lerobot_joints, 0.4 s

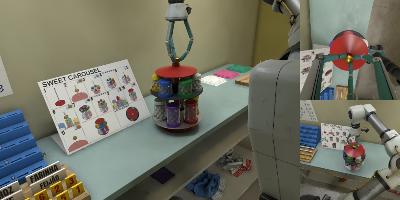R joints 132 47 -111 87 -66 98 59, 539 -229 303, 0 0 -100, -93 37 0, 25, tips 0 -19 198, 9 12 198, -18 14 200. Torso joints 285. Base. Camera -68 427 527, 70 -58 -41, -66 -75 -6
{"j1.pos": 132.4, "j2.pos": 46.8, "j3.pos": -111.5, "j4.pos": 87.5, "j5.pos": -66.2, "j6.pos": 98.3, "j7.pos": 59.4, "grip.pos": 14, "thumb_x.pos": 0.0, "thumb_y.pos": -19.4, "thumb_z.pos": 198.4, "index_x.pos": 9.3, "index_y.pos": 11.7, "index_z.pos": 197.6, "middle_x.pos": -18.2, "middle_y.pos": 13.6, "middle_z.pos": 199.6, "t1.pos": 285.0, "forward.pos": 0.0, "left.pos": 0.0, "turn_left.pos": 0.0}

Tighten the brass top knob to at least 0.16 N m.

{"j1.pos": 132.5, "j2.pos": 46.1, "j3.pos": -111.7, "j4.pos": 87.2, "j5.pos": -66.2, "j6.pos": 97.9, "j7.pos": 63.6, "grip.pos": 6, "thumb_x.pos": 0.0, "thumb_y.pos": -4.6, "thumb_z.pos": 193.8, "index_x.pos": 1.9, "index_y.pos": 2.3, "index_z.pos": 193.9, "middle_x.pos": -0.5, "middle_y.pos": -12.3, "middle_z.pos": 189.7, "t1.pos": 284.9, "forward.pos": 0.0, "left.pos": 0.1, "turn_left.pos": 0.0}
